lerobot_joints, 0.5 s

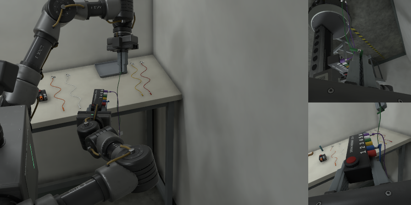R joints 98 -17 -103 102 1 -37 -76, 345 360 180, 17 97 -17, 99 -17 -1, 36. L joints -31 140 2 71 -71 89 -36, 455 500 246, -9 -60 -80, 79 -53 31, 3. Torso joints 595. Camera 300 -1111 1175, 14 82 -55, 99 -17 -1
{"right_j1.pos": 98.1, "right_j2.pos": -17.1, "right_j3.pos": -103.5, "right_j4.pos": 102.0, "right_j5.pos": 1.4, "right_j6.pos": -36.9, "right_j7.pos": -76.4, "right_grip.pos": 32, "left_j1.pos": -31.2, "left_j2.pos": 140.5, "left_j3.pos": 1.6, "left_j4.pos": 70.6, "left_j5.pos": -70.7, "left_j6.pos": 89.4, "left_j7.pos": -36.3, "left_grip.pos": 3, "t1.pos": 594.7}

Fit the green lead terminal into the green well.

{"right_j1.pos": 98.1, "right_j2.pos": -17.2, "right_j3.pos": -103.5, "right_j4.pos": 102.1, "right_j5.pos": 1.6, "right_j6.pos": -37.1, "right_j7.pos": -76.5, "right_grip.pos": 0, "left_j1.pos": -34.3, "left_j2.pos": 120.7, "left_j3.pos": 39.2, "left_j4.pos": 92.3, "left_j5.pos": -68.8, "left_j6.pos": 69.4, "left_j7.pos": 24.1, "left_grip.pos": 0, "t1.pos": 594.9}
